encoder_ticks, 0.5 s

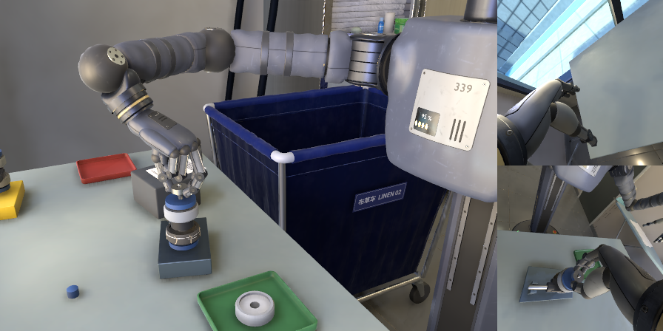R joints 94 39 -92 73 130 -97 -95, 524 -191 151, -1 0 -100, -68 74 1, 19, tips 16 28 124, 24 61 126, 6 63 125, -10 42 56, -22 41 51. L joints 41 64 -5 122 67 -102 31, 466 362 229, 0 0 -100, -100 0 0, 96, tips 15 12 123, 21 -106 124, 4 -106 125, -13 -107 122, -28 -104 102. Torso joints 634. Base. Camera 764 430 465, -48 -79 -39, -85 52 -1
3121,2487,1004,2874,3527,945,961,19,16,28,124,24,61,126,6,63,125,-10,42,56,-22,41,51,2509,2772,1986,3434,2805,883,2404,96,15,12,123,21,-106,124,4,-106,125,-13,-107,122,-28,-104,102,634,0,0,2048

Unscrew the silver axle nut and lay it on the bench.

3146,2481,1021,2866,3537,916,984,5,15,41,120,22,53,123,6,58,123,-11,42,57,-21,41,52,2508,2773,1987,3433,2805,884,2404,96,15,12,123,21,-106,124,4,-106,125,-13,-107,122,-28,-104,102,635,0,0,2048
